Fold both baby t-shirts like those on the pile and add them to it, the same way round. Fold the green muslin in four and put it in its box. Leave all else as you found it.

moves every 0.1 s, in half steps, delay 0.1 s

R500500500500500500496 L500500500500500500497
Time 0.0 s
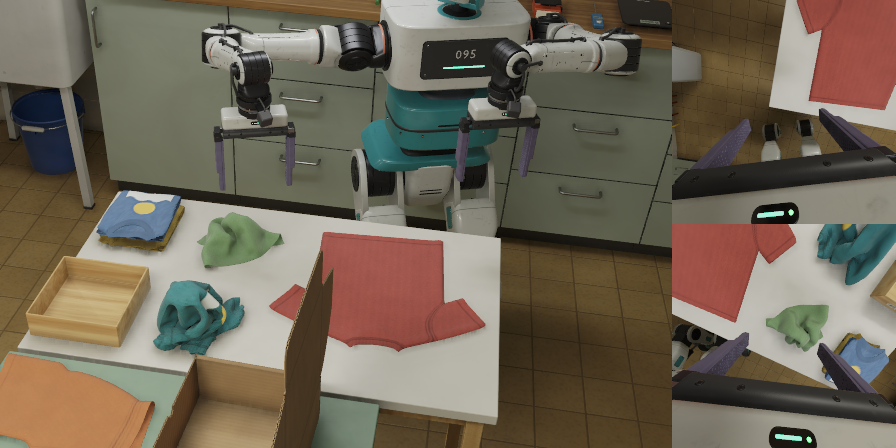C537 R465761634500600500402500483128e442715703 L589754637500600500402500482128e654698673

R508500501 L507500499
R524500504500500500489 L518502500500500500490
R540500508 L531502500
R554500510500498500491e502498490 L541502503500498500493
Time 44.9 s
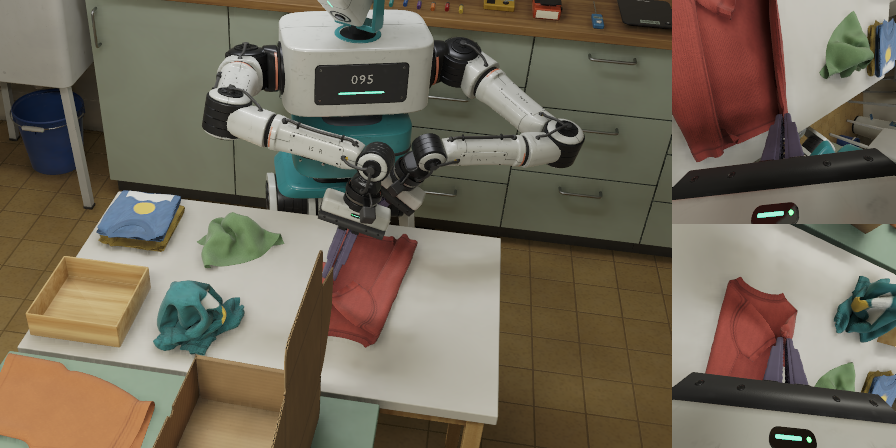C537 R505780583470595494405471511005e456708615 L518792641446583516421444524003e627740651

R529514492504484507500 L509504498504500515500
R528514493502484506500 L507504496503500513500
R525518492501486507500 L507504496503500513500
R522522492502488509500 L506506498505500512500
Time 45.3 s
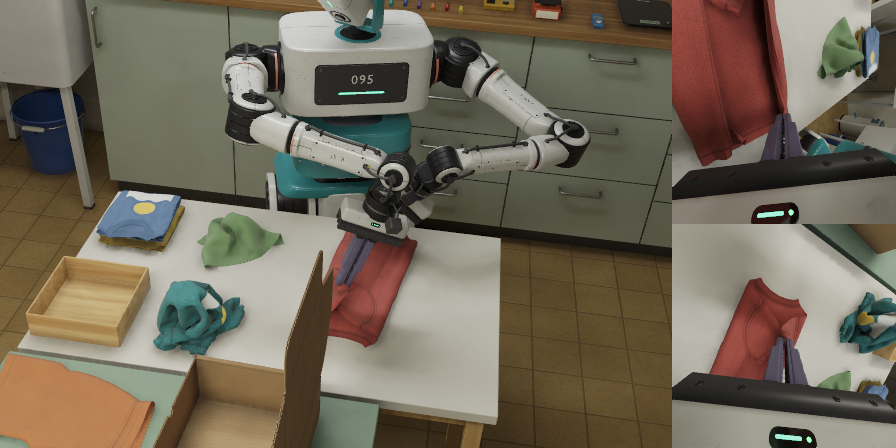C537 R512783581466594493406466498005e466710615 L521793640438576519427435522003e631744657

R522524495504488507500 L507506499503500510500
R522526495504486505500 L506506498502498512500
R519528495502486506500 L504504499502498512500
R516528494502488506500 L504504499503500510500
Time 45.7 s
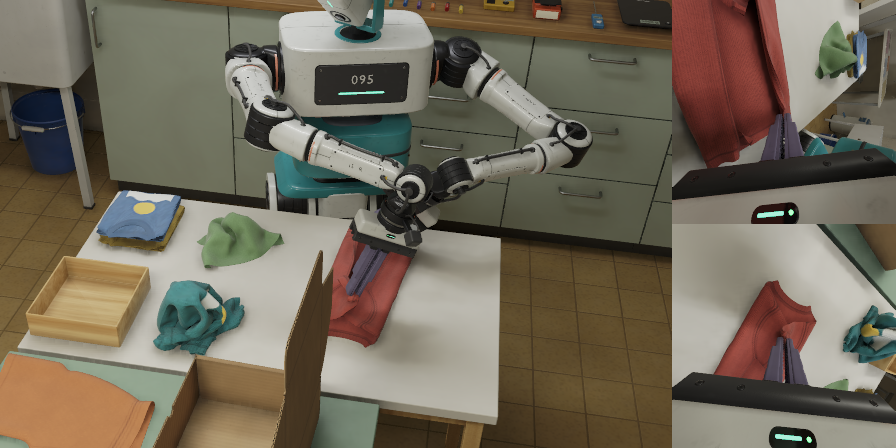C537 R516788580462592492409461488005e475714616 L522794639431570520433428520003e634747662

R512524495503492503500 L503504500504502507500
R507518496503494503500 L500504500502500506500
hold
hold
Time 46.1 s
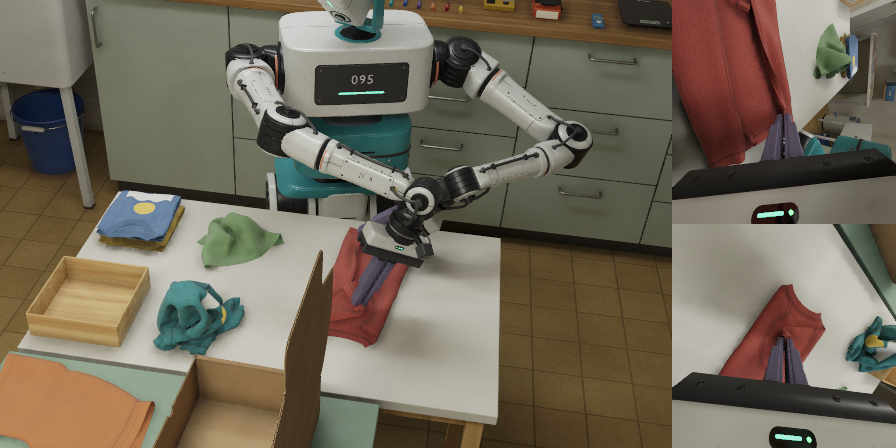C537 R519793579459591491411458481005e480718617 L523795639427565522438424518003e635749664

R500500500
hold
L502500499
R500500500502500496500 L503498497
R499500498502500490504 L507498496500500497500
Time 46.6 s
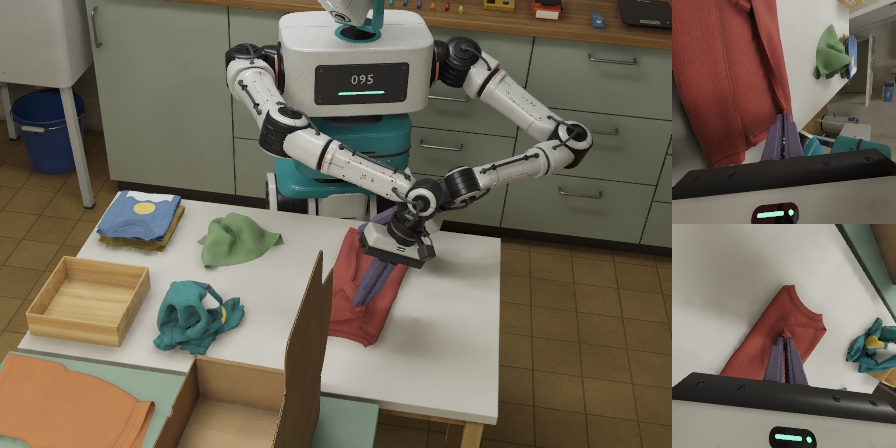C537 R519794579458591491412458480005e481719617 L523795639427565522438424518003e635749665

R499500498501500486500e467486491 L510498497499500496500
R497498500504500483510 L513496497498500494500
R497498500505500481500 L513496497496500493500
R496500498505500478517 L510498497498500491500
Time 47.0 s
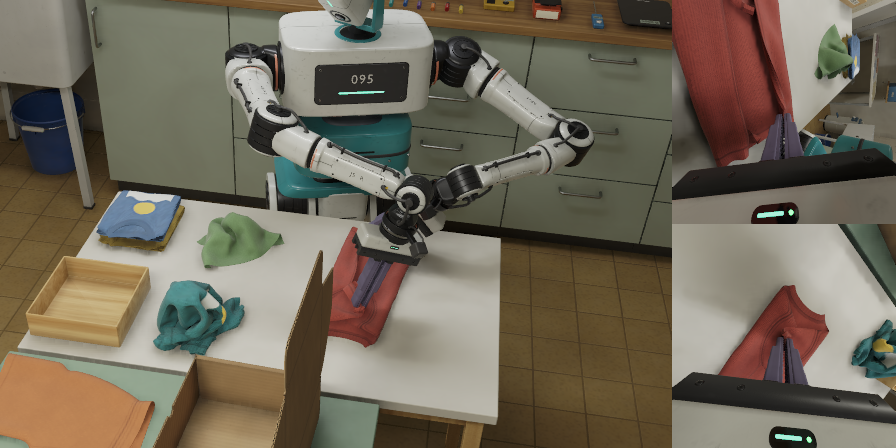C537 R519793579467594493408466480005e474717615 L525794639429567521435426519003e636748665

R494500499506500479500 L506498498498502488500
R491502502506500482507 L503498500496502483510e492476475
R490502503504500483500 L503498500493500479505
R488502502503500482507 L500498500493500479507
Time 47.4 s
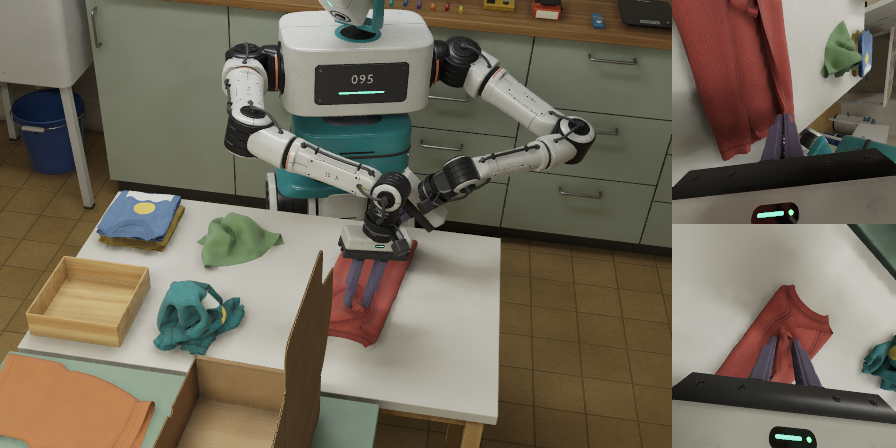C537 R518794579482598496404482479029e463717614 L526794638436574520429433521003e635744662

R487502503504500483500 L500498500495500478500
R488502505503500485504 L502498499495500478506
R491502505503500487500 L502500499494500477500
R493500504503500487500 L501500502492500478509
